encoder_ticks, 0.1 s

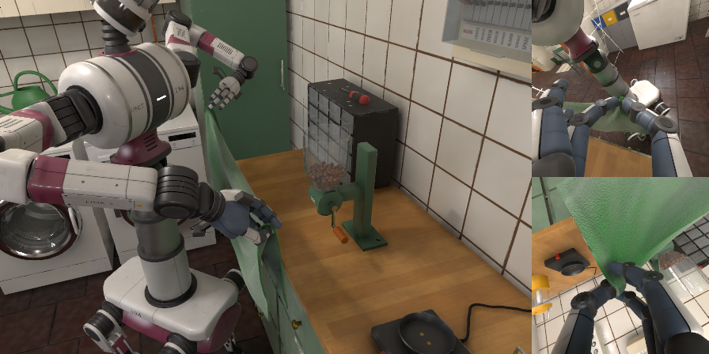R joints 111 58 57 100 -47 -33 -106, 587 -201 1148, 35 66 -66, -61 70 38, 0, tips 0 -4 145, 23 -6 143, 0 13 149, -23 -6 143. L joints 66 138 80 125 -38 -99 -73, 30 388 1149, -25 -86 -44, -75 46 -47, 3, tips 0 11 144, 23 -78 145, 0 -9 146, -23 -78 145. Torso joints 341. Camera 920 -774 1640, -43 76 -49, 88 47 -6
3314,2710,2702,3191,1512,1671,839,0,0,-4,145,23,-6,143,0,13,149,-23,-6,143,2798,3617,2961,3473,1615,918,1213,3,0,11,144,23,-78,145,0,-9,146,-23,-78,145,341

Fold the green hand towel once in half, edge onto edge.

3315,2711,2702,3191,1512,1671,840,0,0,10,138,23,-6,143,0,-2,143,-23,-5,144,2798,3617,2961,3472,1615,917,1213,0,0,6,142,23,-77,145,0,0,142,-23,-79,145,341
